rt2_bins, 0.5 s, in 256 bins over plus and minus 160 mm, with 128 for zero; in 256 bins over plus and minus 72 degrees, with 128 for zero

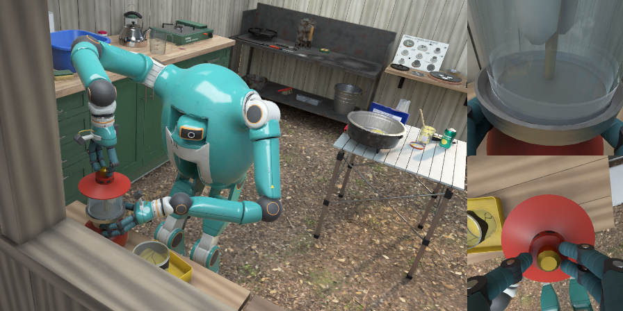R 526 -20 272, -1 0 -100, -21 -98 0, 30, tips 0 -23 145, 12 24 146, -12 25 146. L 522 -19 83, 62 -74 -26, -77 -64 -1, 76, tips 0 47 146, 12 -42 147, -12 -51 147. Base. Camera 1249 728 912, -79 -38 -48, -49 86 13

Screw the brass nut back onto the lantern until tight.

0 126 126 128 128 128 182 192 128 128 128 128 128 128 128 126 128 128 128 128 128 128 128 131 128 128 128 128 128 128 128 128 128 128 128 128
